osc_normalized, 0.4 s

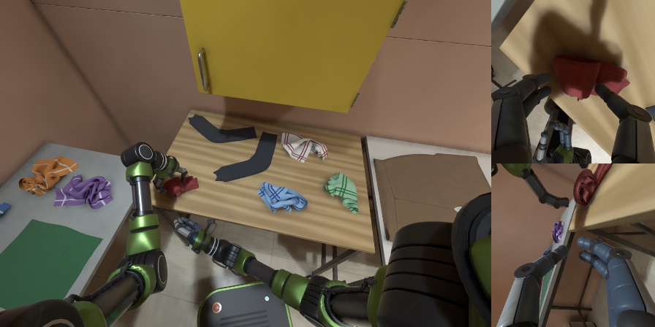R 423 194 806, 71 69 -14, 24 -43 -87, 14, tips 0 -16 146, 12 15 147, -12 16 146. L 583 221 832, -4 8 -100, 44 -89 -9, 65, tips 0 42 145, 12 -41 146, -12 -40 146. Base. Head -9 54. Camera 105 -10 1595, 57 -9 -81, -15 -99 0

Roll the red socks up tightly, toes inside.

[0.000, 0.000, 0.000, 0.000, 0.000, 0.000, 0.77, 0.000, 0.000, 0.000, 0.000, 0.000, 0.000, 0.000, 0.000, 0.000, -0.014, 0.025, -0.051, -0.238, -0.106, 0.000, -0.14, 0.000, 0.008, 0.000, 0.000, -0.007, 0.000, 0.000, -0.011, 0.000, 0.000, 0.000, 0.000, 0.000, 0.000]
